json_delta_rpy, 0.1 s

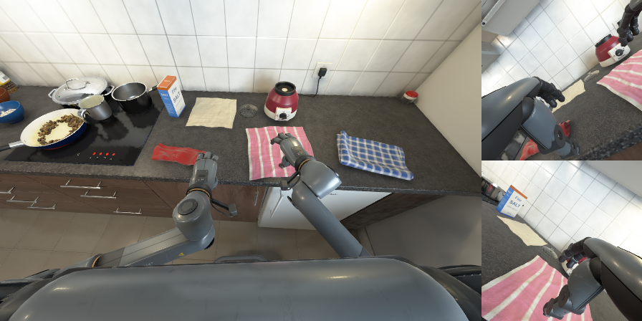R 496 -159 1017, 48 12 -87, 84 20 50, 75, tips 17 1 124, 28 92 125, 6 93 125, -17 92 121. L 420 82 1022, 50 -1 -86, -86 1 -50, 75, tips 17 -1 124, 28 -93 125, 6 -93 125, -17 -93 121. Base. Head -2 55. Camera 123 -2 1511, 57 -2 -82, -3 -100 0

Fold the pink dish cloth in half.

{"left": {"position": {"x": -0.2, "y": 0.2, "z": -0.4}}, "base": {"forward": 2.5, "left": 0.0, "turn_left": -2.5}}
